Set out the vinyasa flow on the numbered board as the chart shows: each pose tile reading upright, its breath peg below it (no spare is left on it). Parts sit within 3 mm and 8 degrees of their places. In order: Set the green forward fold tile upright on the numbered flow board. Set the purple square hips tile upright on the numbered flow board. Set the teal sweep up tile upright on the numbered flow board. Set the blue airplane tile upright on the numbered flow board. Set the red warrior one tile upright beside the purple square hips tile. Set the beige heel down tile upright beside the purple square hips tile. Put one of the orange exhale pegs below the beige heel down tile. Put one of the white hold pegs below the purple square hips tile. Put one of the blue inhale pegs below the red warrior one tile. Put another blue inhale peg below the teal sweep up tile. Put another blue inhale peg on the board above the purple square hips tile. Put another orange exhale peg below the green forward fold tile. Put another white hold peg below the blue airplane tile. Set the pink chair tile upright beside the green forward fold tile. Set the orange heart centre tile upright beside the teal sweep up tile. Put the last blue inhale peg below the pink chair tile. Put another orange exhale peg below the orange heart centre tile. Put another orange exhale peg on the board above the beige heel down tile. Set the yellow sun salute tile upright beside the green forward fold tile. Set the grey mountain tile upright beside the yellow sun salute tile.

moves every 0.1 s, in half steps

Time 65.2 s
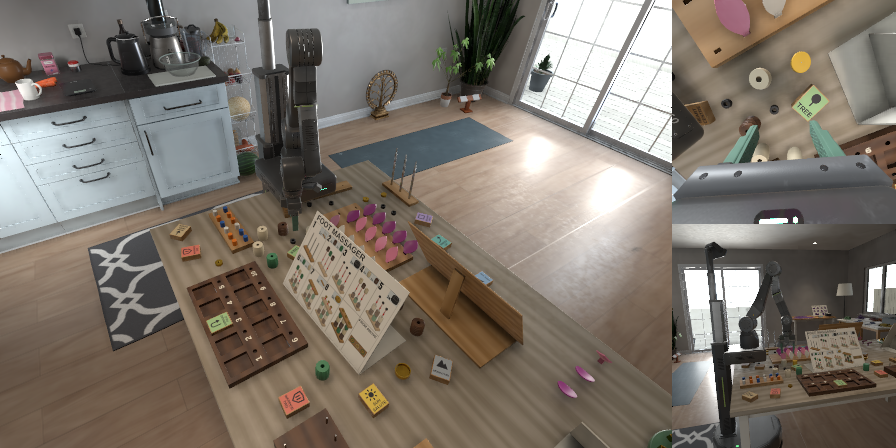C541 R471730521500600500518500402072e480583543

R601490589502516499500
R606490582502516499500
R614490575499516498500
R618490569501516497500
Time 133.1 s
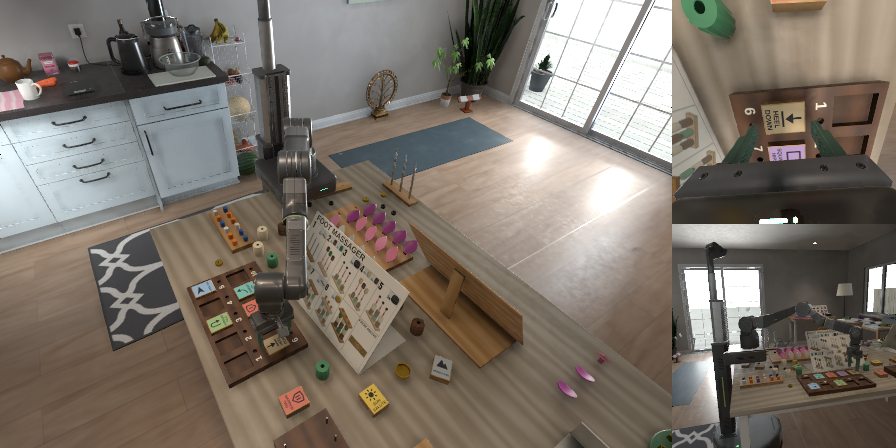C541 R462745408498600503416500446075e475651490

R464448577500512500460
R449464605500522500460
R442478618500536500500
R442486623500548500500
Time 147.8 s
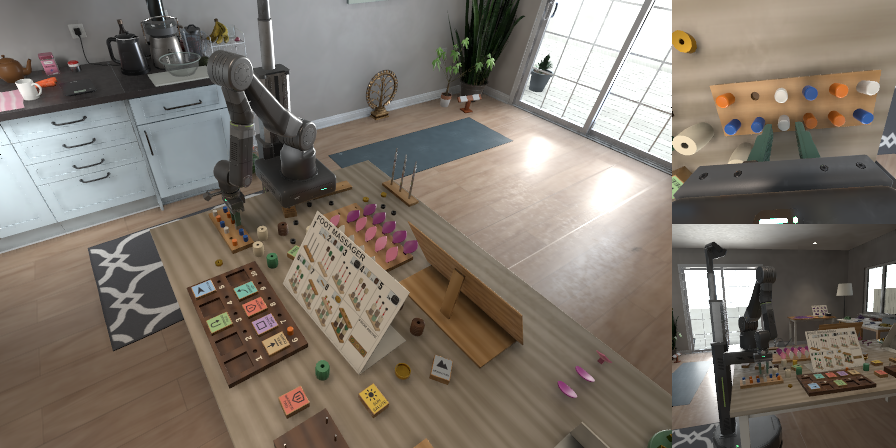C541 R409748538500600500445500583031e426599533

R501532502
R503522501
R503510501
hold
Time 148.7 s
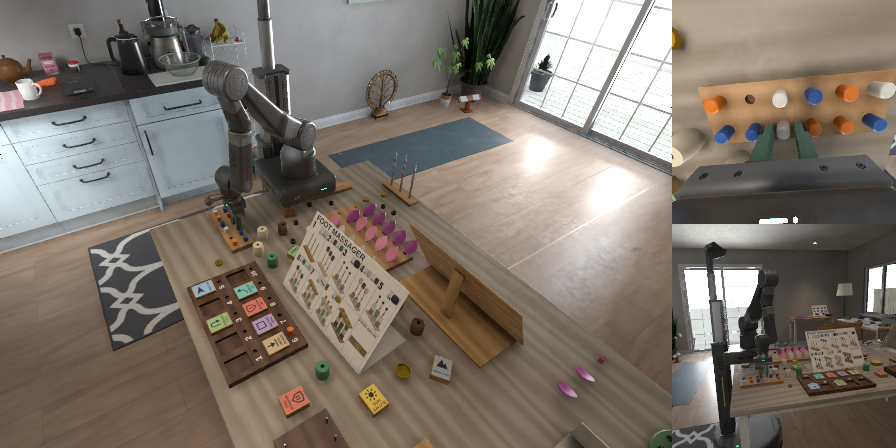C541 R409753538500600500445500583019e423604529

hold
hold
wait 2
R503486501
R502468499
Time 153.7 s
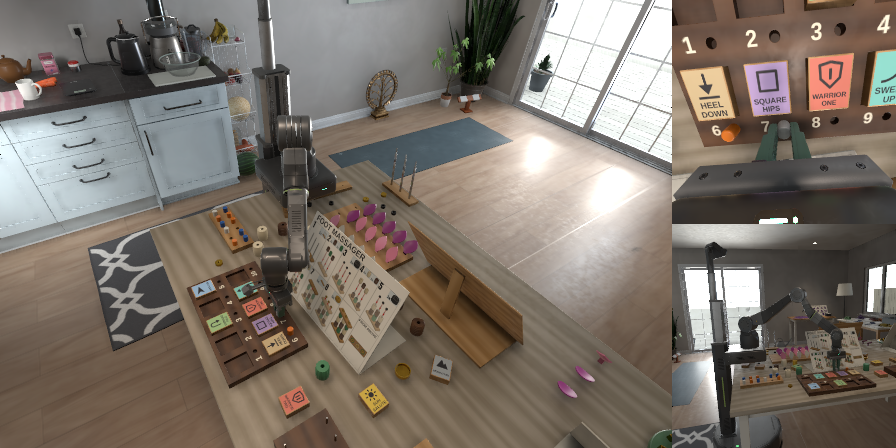C541 R463752433500600500447500585017e475628499

R501508502
R501508502
hold
R501498502
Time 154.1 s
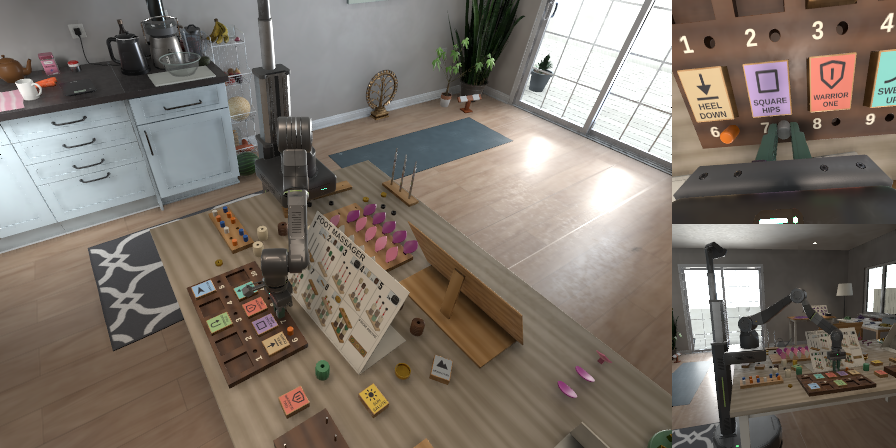C541 R463753433500600500447500585017e475629498

hold
hold
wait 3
R500498504500500500510
R500498504500500500508
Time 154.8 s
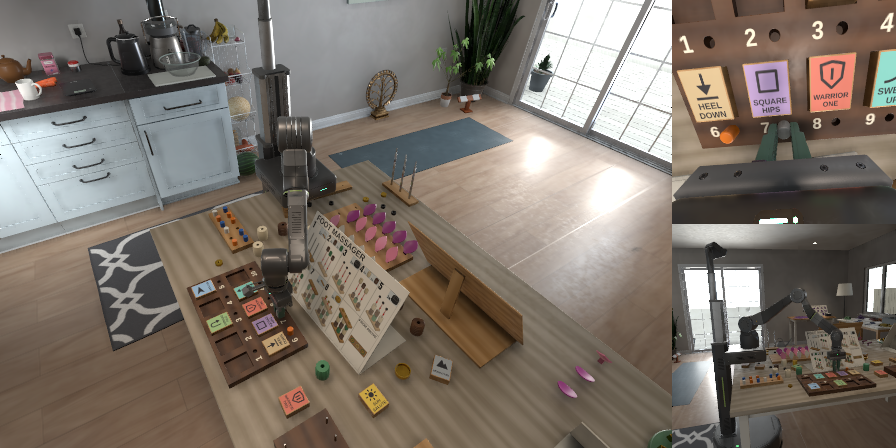C541 R463753433500600500447500585017e475629498

hold
R501498502
hold
hold
R501490502
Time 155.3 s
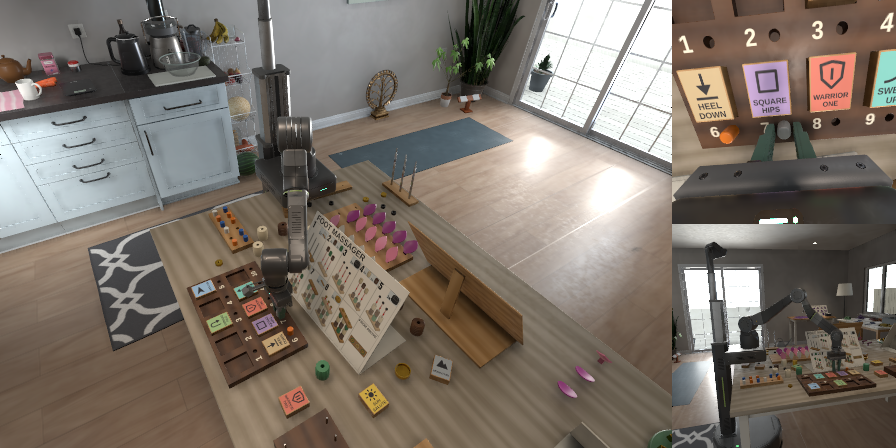C541 R463753433500600500447500585025e475629498

R501476502
R497460510
R489448526
R476444548500500500505
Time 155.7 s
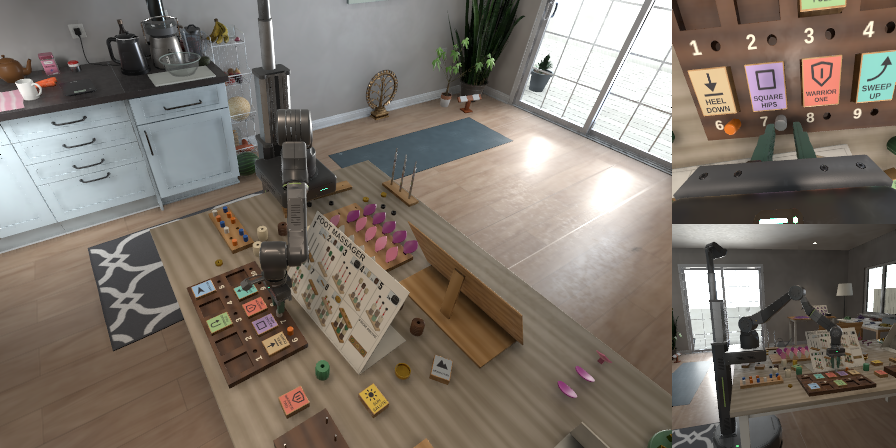C541 R462746435500600500447500585025e474623502

R461454580
R451468602
R446478612500498500500
R445486615
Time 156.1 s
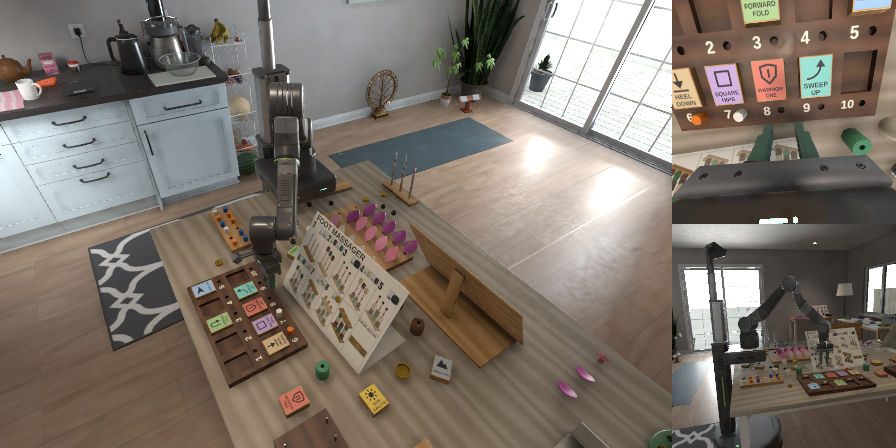C541 R452738454500600499446501584030e468608512

R445494615
R445496615
R443498616
R443498616502498499500
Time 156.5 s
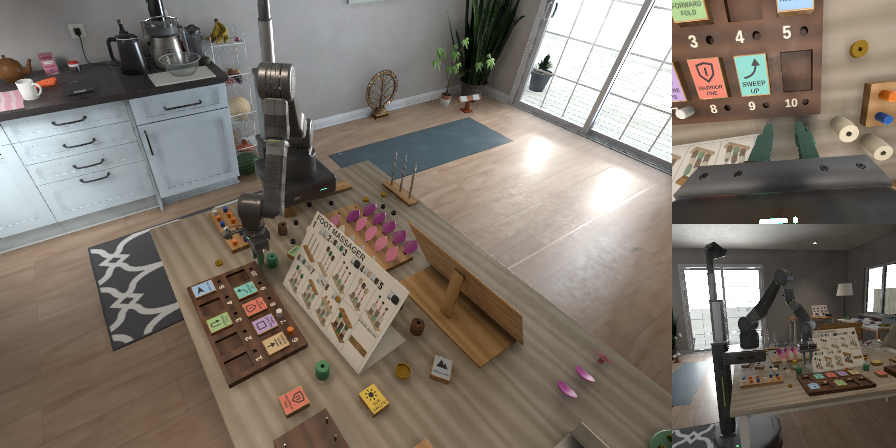C541 R440738479500600499446501584030e461599521

R445496615
R445496615
R445500615
R444504613501498502500
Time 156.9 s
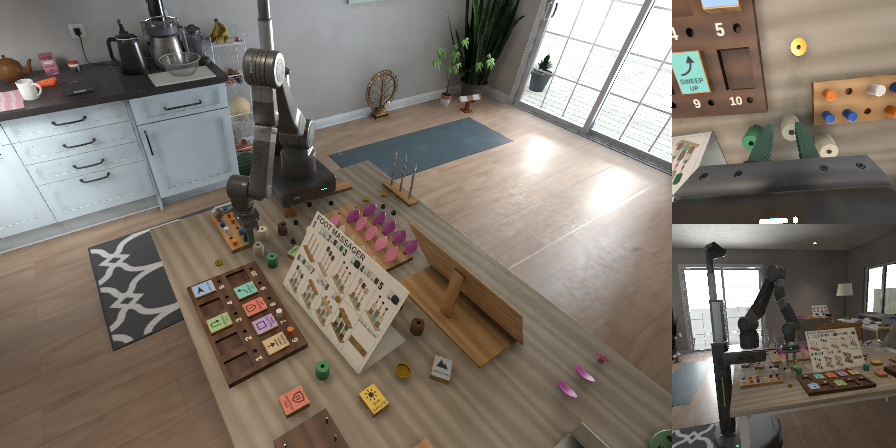C541 R428737503501600500445501584030e451593529

R444506613
R449512605
R458520588
R470528564
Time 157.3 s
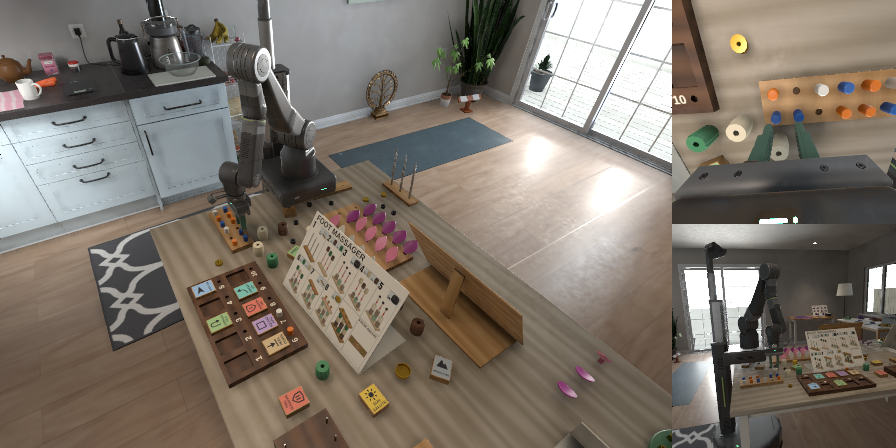C541 R417740525500600500444500583030e439592534

R486532534
R497530510
R501520502
R501510502
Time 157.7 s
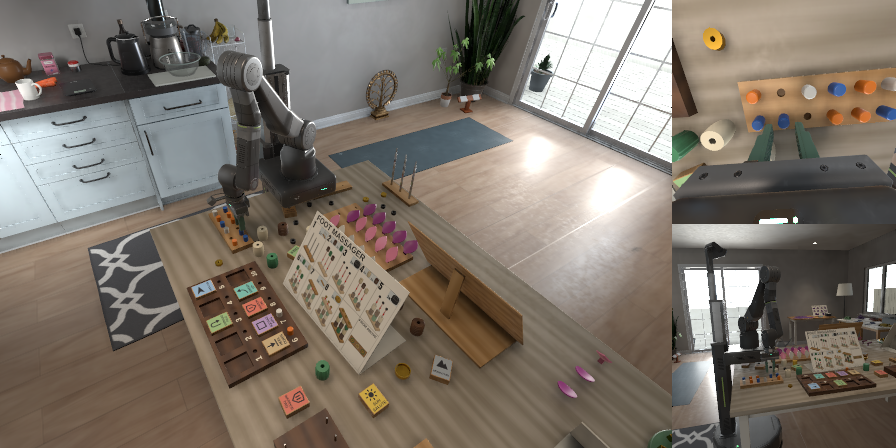C541 R415746529500600500444500583030e434597531

hold
hold
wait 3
R502500499
hold
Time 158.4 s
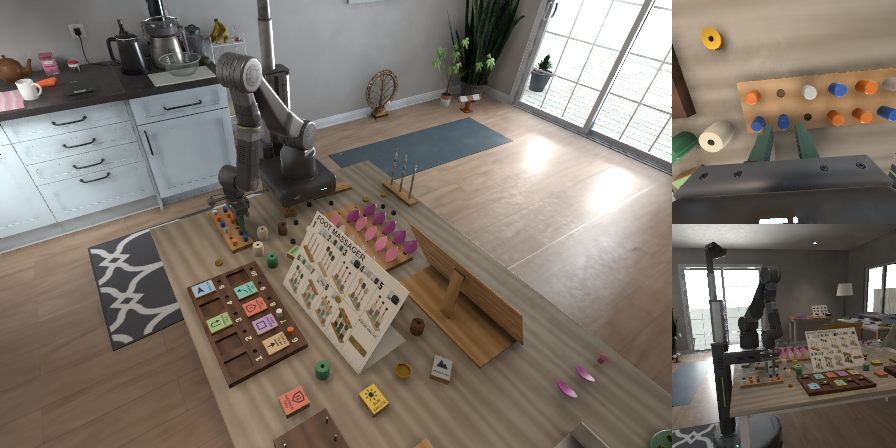C541 R415747529500600500445500583030e434598530

R502500499
hold
hold
R501516502
R501530502
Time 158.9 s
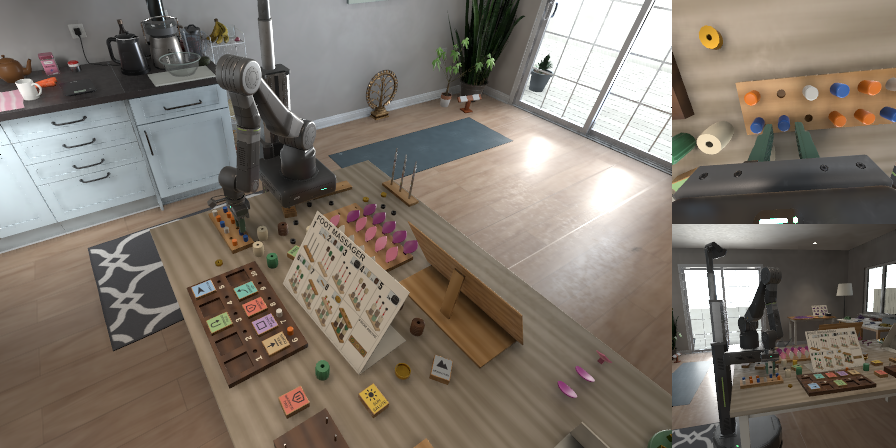C541 R415749529500600500445500583030e433599529

R501532502
R503522501
R503510501
hold
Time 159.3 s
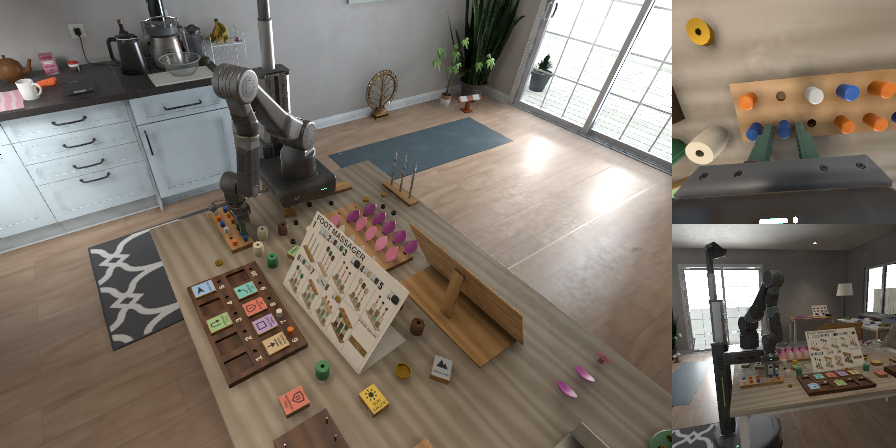C541 R415753529500600500445500583030e431604525

hold
R500498500500500500469
hold
hold
hold
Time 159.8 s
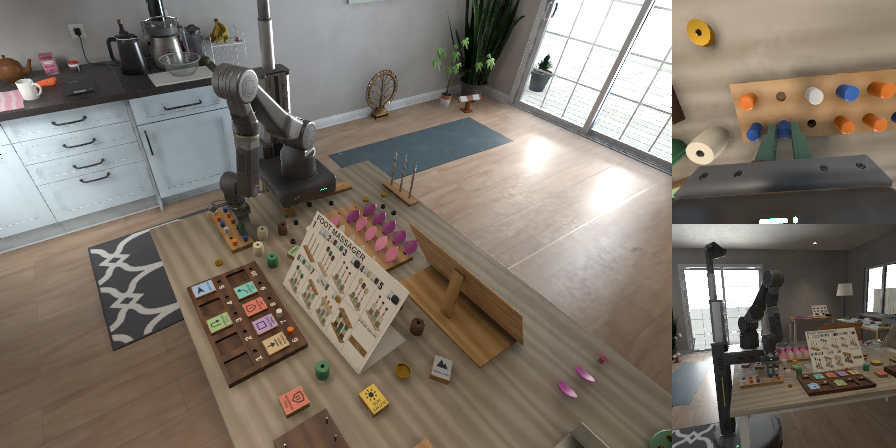C541 R415753529500600500445500583018e431604525

hold
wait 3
R501486502
R503470501
R507450495
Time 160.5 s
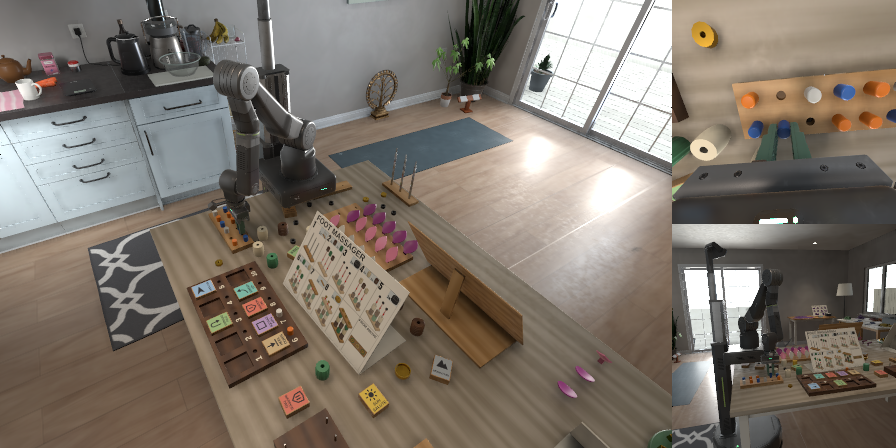C541 R415750529500600500445500583017e433601527

R511436480
R524432452
R538436422
R549454398
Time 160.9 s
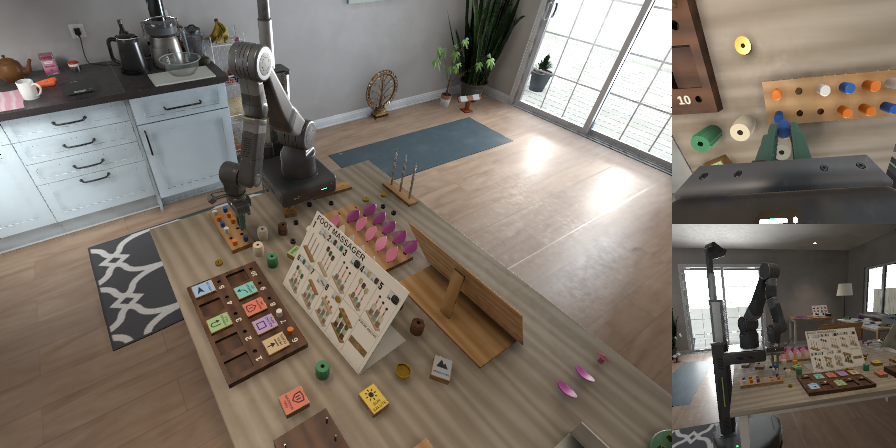C541 R420737519500600500445500583017e444590535

R554470388
R555486385499502498500
R556494387
R556498387
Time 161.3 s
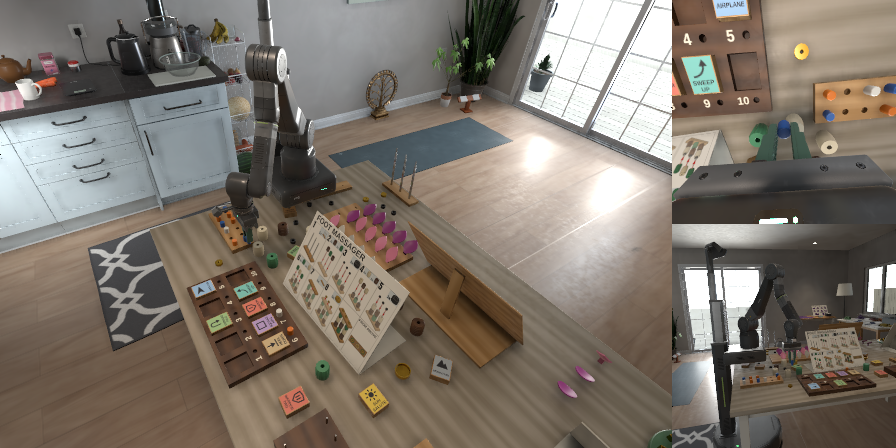C541 R431733494500600501445499584017e455592530

R556498387498502501500
R556500387
R556504387
R554512388
